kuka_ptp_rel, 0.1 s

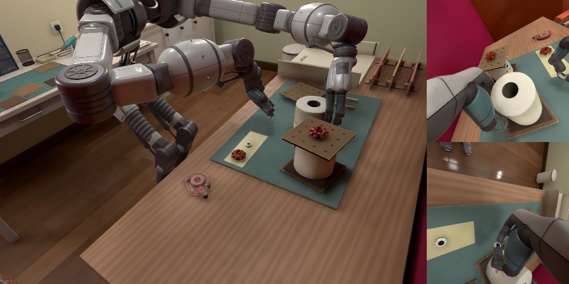R joints 115 54 -90 120 67 -61 -62, 714 -156 870, 72 -20 -66, -30 78 -55, 5, tips 24 38 134, 27 72 136, 9 56 79. L joints 110 12 -71 61 91 -67 -34, 893 -124 899, 0 0 -100, -24 97 0, 66, tips 21 -15 153, 30 -102 155, 6 -101 155. Torso joints 357. Base. Camera 951 -938 1396, -42 67 -61, 88 47 -9

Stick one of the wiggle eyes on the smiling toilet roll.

R: PTP_REL {A1 -1.47, A2 -1.19, A3 -0.44, A4 1.75, A5 -9.97, A6 -1.56, A7 3.91}
R: GRIP(0.0)
L: GRIP(65.3)
